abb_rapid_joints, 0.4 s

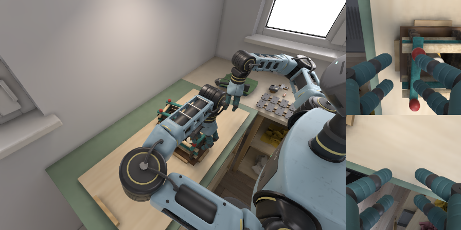R joints 102 72 -82 129 -75 102 -53, 355 -247 171, 0 0 -100, 39 -92 0, 26, tips 19 -21 131, 19 21 131, -19 21 131, -19 -21 131. L joints 103 20 -88 112 -78 92 92, 353 -2 145, 3 1 -100, 100 0 3, 26, tips 19 21 129, 19 -21 131, -19 -21 131, -19 21 131. Torso joints 553. Base. Camera 174 390 681, 47 -56 -69, -77 -64 -1
T_ROB_R: MoveAbsJ [102.3,71.5,-82.2,128.9,-74.5,102.3,-53.3], vmax, fine, tool0;
T_ROB_R: g_MoveTo 25.7;
T_ROB_R: Set_thumb [18.9,-20.6,130.9];
T_ROB_R: Set_index [18.6,21.3,131.3];
T_ROB_R: Set_middle [-18.6,21.0,130.9];
T_ROB_R: Set_ring [-18.6,-20.7,130.7];
T_ROB_L: MoveAbsJ [103.0,19.8,-88.1,111.6,-78.0,91.8,92.1], vmax, fine, tool0;
T_ROB_L: g_MoveTo 25.7;
T_ROB_L: Set_thumb [18.6,20.8,129.1];
T_ROB_L: Set_index [18.6,-21.1,131.2];
T_ROB_L: Set_middle [-18.6,-20.8,130.9];
T_ROB_L: Set_ring [-18.6,20.6,130.8];
Set_torso [552.7];
Set_base [0.0,0.0,0.0];

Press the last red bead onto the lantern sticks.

T_ROB_R: MoveAbsJ [102.5,71.3,-82.1,128.7,-74.3,102.5,-53.3], vmax, fine, tool0;
T_ROB_R: g_MoveTo 25.9;
T_ROB_R: Set_thumb [18.7,-20.7,131.3];
T_ROB_R: Set_index [18.6,21.1,131.2];
T_ROB_R: Set_middle [-18.6,20.2,130.8];
T_ROB_R: Set_ring [-18.6,-20.6,130.7];
T_ROB_L: MoveAbsJ [103.3,20.4,-86.9,110.9,-75.8,92.7,91.1], vmax, fine, tool0;
T_ROB_L: g_MoveTo 25.5;
T_ROB_L: Set_thumb [18.6,20.8,132.1];
T_ROB_L: Set_index [18.6,-20.9,131.1];
T_ROB_L: Set_middle [-18.6,-20.2,131.2];
T_ROB_L: Set_ring [-18.6,20.2,131.0];
Set_torso [551.0];
Set_base [-0.1,0.0,0.0];
